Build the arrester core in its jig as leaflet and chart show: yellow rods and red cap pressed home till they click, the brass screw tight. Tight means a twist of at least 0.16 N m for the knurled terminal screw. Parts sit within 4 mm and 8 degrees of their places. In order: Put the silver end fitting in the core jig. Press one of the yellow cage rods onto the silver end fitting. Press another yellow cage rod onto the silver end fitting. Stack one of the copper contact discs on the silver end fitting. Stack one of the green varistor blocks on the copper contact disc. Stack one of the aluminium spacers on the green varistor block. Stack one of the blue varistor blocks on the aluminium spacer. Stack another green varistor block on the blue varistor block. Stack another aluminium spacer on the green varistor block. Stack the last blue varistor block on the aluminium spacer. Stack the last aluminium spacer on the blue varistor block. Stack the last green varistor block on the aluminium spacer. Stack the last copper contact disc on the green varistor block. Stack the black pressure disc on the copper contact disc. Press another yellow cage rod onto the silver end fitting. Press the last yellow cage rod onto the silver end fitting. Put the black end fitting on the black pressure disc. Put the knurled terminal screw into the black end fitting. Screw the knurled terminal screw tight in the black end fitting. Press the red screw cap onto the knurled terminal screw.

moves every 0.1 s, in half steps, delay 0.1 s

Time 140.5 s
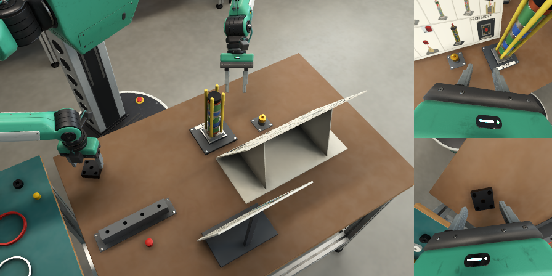C556 R406758399500600499600500494076e320674381 L526744464499570429400500501048e540677592

R504534507
R503532506
R500530503
R497526503
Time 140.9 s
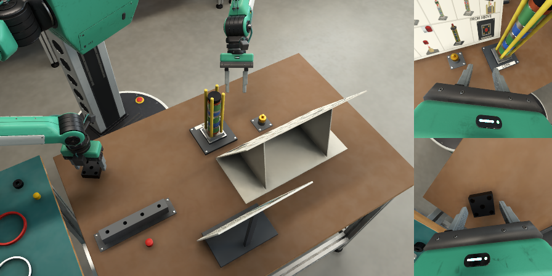C556 R407765400500600500600500494076e323675379 L526744464499570429400500501048e540677592

R497516503
R500504503500498500500
hold
R500498500500500500500
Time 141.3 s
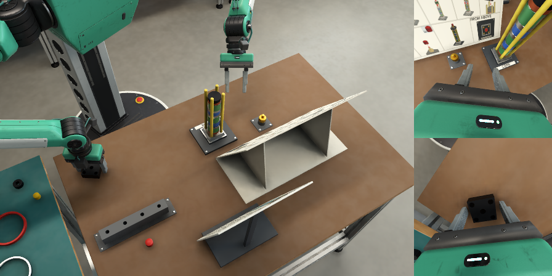C556 R406769401500600500600500494076e324676379 L526744464499570429400500501048e540677592

R499498501500500500460
R499498501
hold
hold
